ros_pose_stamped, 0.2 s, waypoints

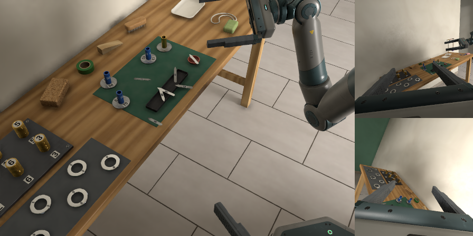R 391 -558 302, 99 -10 -7, -6 -92 40, 128. L 581 -5 321, 31 -95 -7, -95 -31 -3, 128. Camera 619 172 805, -12 -63 -77, -98 21 -1
right_pose: {position: {x: 0.3908, y: -0.5581, z: 0.3018}, orientation: {x: 0.723, y: 0.112, z: 0.660, w: 0.171}}
right_gripper: {position: 0.1280}
left_pose: {position: {x: 0.5808, y: -0.0046, z: 0.3215}, orientation: {x: 0.586, y: -0.437, z: 0.559, w: 0.391}}
left_gripper: {position: 0.1280}

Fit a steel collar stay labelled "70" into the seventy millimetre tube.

right_pose: {position: {x: 0.3909, y: -0.5584, z: 0.3018}, orientation: {x: 0.723, y: 0.112, z: 0.660, w: 0.171}}
right_gripper: {position: 0.0880}
left_pose: {position: {x: 0.5810, y: -0.0049, z: 0.3215}, orientation: {x: 0.586, y: -0.437, z: 0.559, w: 0.391}}
